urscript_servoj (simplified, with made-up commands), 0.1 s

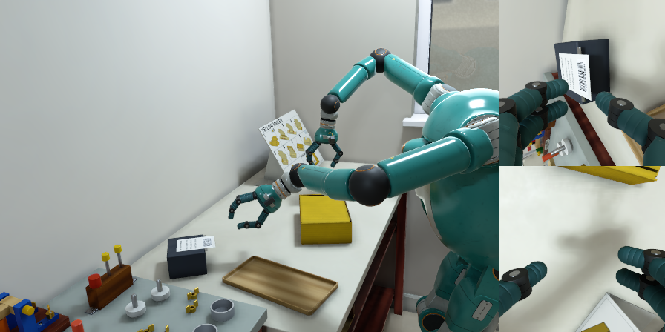R joints 125 79 -122 116 102 -55 33, 451 -269 156, 13 5 -99, 93 34 14, 63, tips 0 -41 140, 12 40 141, -12 39 141. L joints 80 49 -74 91 21 -69 85, 691 192 136, 83 18 -53, -53 -4 -84, 25, tips 0 22 145, 12 -21 146, -12 -21 146. Torso joints 468. Base. Camera 394 1382 693, 20 -93 -30, -98 -18 -7
right: servoj([2.1850, 1.3724, -2.1298, 2.0174, 1.7720, -0.9621, 0.5688])
right: rq_move(127)
right: set_thumb([0.000, -0.041, 0.140])
right: set_index([0.012, 0.040, 0.141])
right: set_middle([-0.012, 0.039, 0.141])
left: servoj([1.3988, 0.8476, -1.2919, 1.5843, 0.3681, -1.2005, 1.4770])
left: rq_move(204)
left: set_thumb([0.000, 0.022, 0.145])
left: set_index([0.012, -0.021, 0.146])
left: set_middle([-0.012, -0.021, 0.146])
set_torso([0.468])
set_base([0.000, 0.000, 0.0000])

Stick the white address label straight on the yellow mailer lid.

right: servoj([2.1835, 1.3706, -2.1302, 2.0174, 1.7719, -0.9610, 0.5705])
right: set_thumb([0.000, -0.040, 0.140])
right: set_middle([-0.012, 0.038, 0.142])
left: servoj([1.3864, 0.7426, -1.2753, 1.4443, 0.2875, -1.2581, 1.5821])
left: rq_move(203)
left: set_index([0.012, -0.021, 0.147])
left: set_middle([-0.012, -0.021, 0.147])
